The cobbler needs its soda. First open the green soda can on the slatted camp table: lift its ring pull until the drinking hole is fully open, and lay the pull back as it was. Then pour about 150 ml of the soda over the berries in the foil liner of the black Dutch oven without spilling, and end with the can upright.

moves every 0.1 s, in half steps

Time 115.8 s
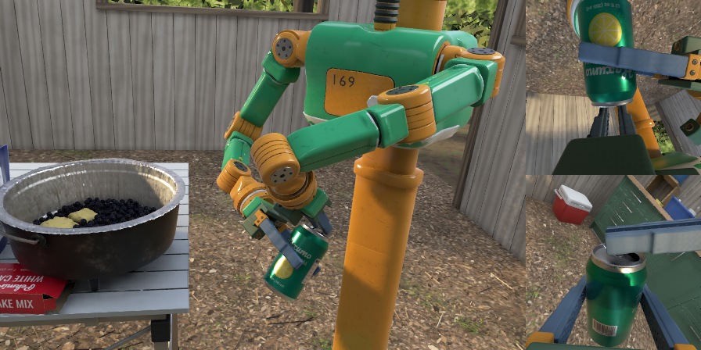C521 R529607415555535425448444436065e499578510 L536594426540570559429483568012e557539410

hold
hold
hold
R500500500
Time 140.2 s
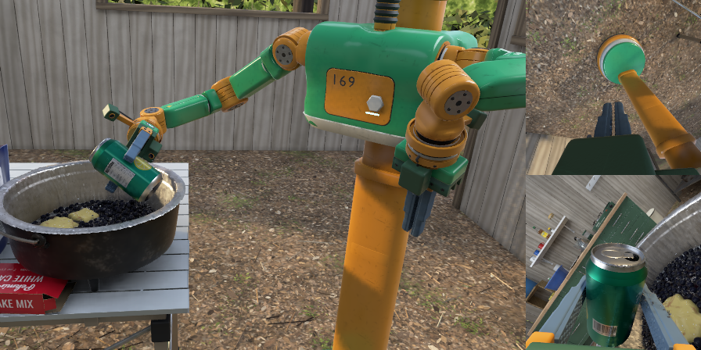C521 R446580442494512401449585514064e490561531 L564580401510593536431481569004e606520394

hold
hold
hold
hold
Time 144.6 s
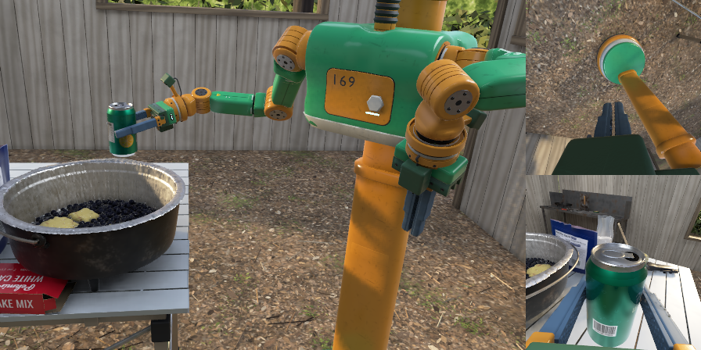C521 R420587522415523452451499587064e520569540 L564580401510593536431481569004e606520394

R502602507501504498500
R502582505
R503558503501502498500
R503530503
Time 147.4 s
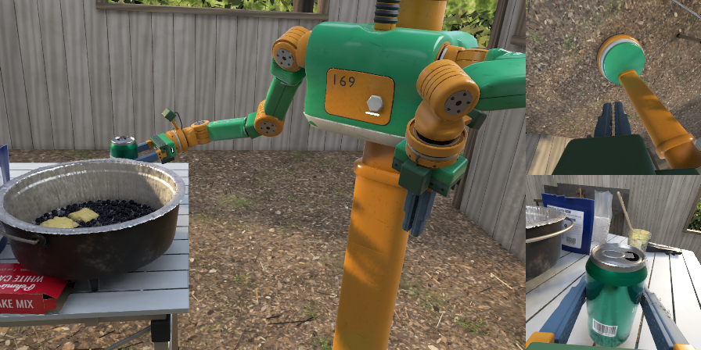C521 R420606523414524454453500588064e515575532 L564580401510593536431481569004e606520394

hold
hold
hold
hold
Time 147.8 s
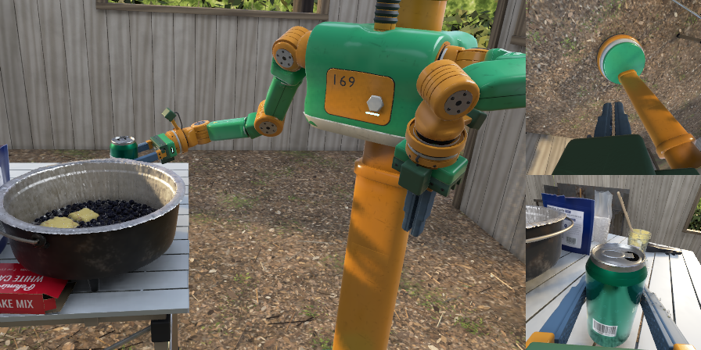C521 R420606523414524454453500588064e515575532 L564580401510593536431481569004e606520394

hold
hold
hold
hold
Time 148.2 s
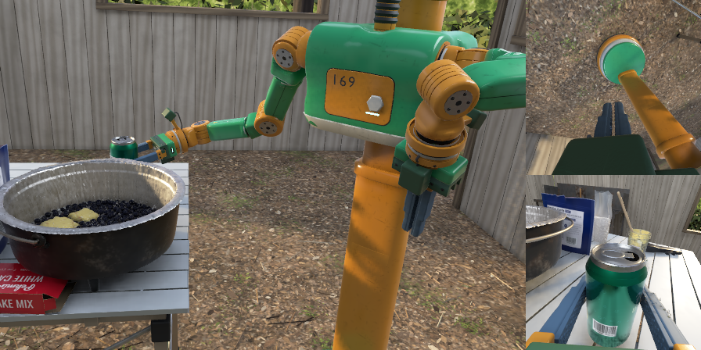C521 R420606523414524454453500588064e515575532 L564580401510593536431481569004e606520394

hold
hold
hold
hold
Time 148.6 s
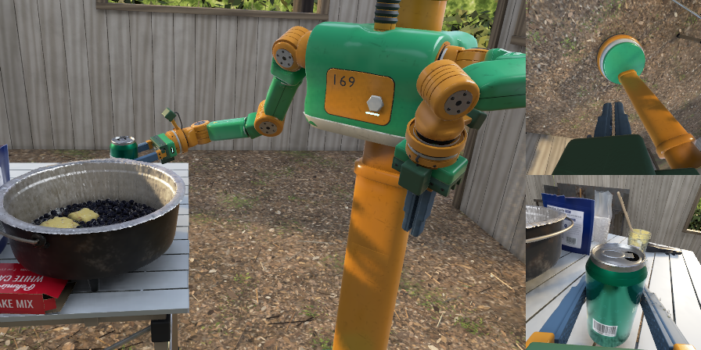C521 R420606523414524454453500588064e515575532 L564580401510593536431481569004e606520394

hold
hold
hold
hold
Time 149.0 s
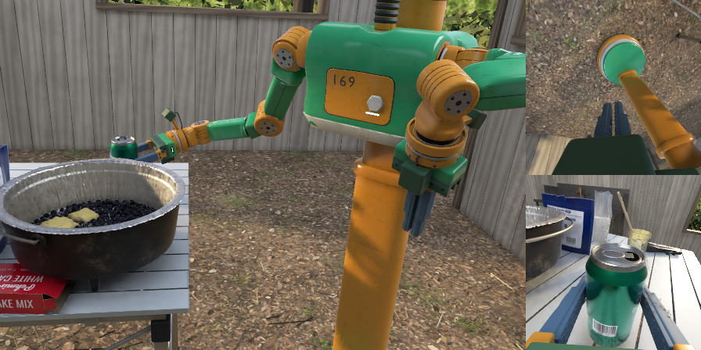C521 R420606523414524454453500588064e515575532 L564580401510593536431481569004e606520394

hold
hold
R502512501
R502524501
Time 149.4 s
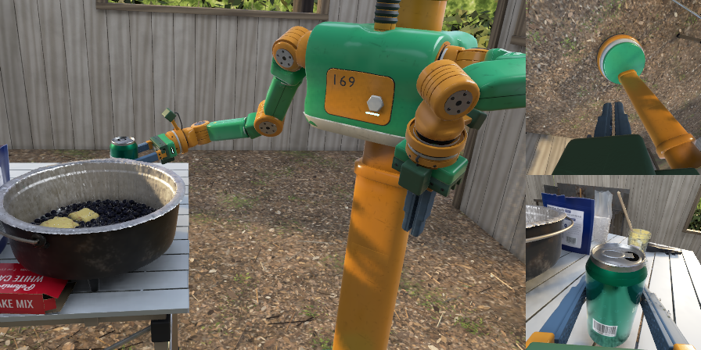C521 R420607523414524454453500588064e515575531 L564580401510593536431481569004e606520394

R500524500
R502520501503500499500
hold
hold
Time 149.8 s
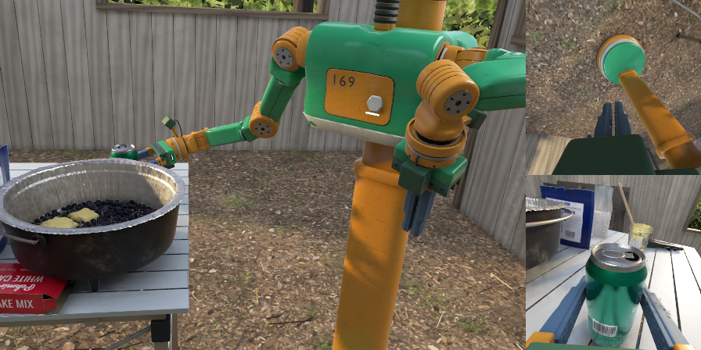C521 R420611523414524454453499588064e512575530 L564580401510593536431481569004e606520394

hold
R502500501500500500516 L502502501500500500540
L502502501500500500540
L502500501500500500540
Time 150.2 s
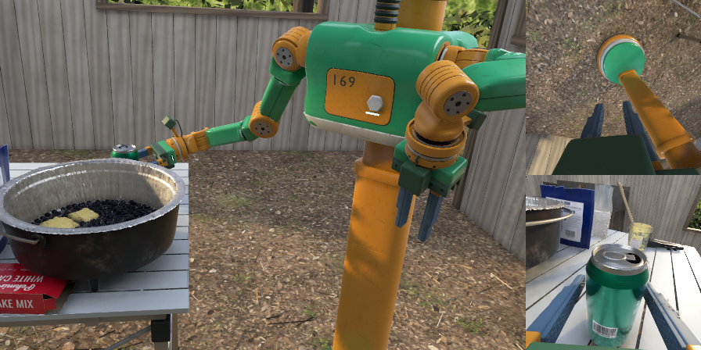C521 R420611523414524454453499588080e512575530 L564580401510593536431481569038e606520394

L502500501500500500540
L502500501500500500533
hold
R504498501
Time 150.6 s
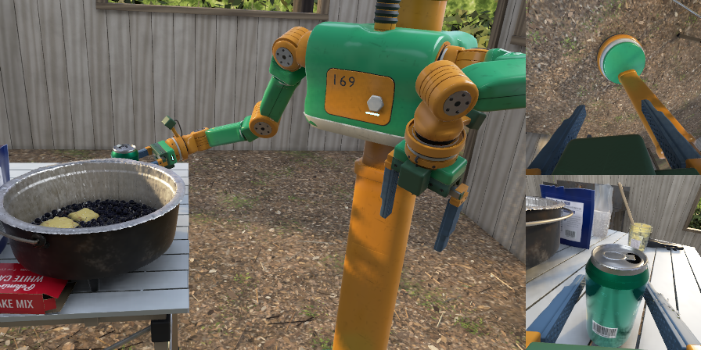C521 R420611523414524454453499588080e512575530 L564580401511593536431481569080e606520394

R522492510
R547484522
R568468534499500502500
R577452540
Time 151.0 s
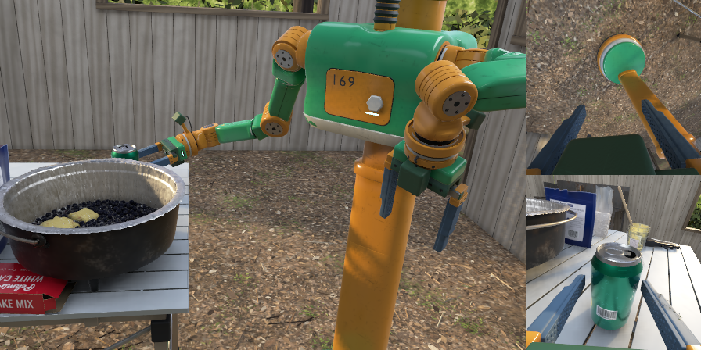C521 R428608528414524455453499588080e521575533 L564580401511593536431481569080e606520394

R568432534
R553420524 L503500499
R537428516497500501500
R525444512
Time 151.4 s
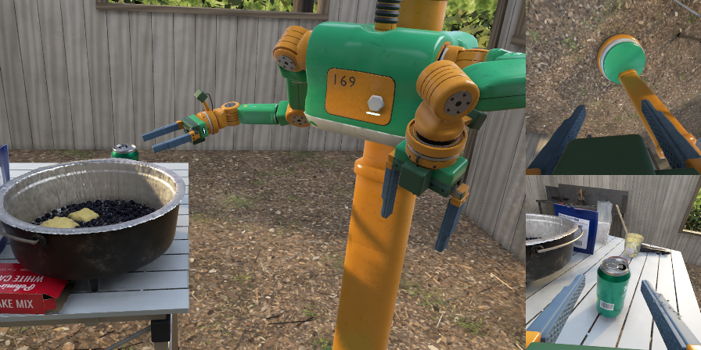C521 R439594534414525455453499588080e535569538 L564580401511593536431481569080e606520394

R512468507
hold
R502498501
hold
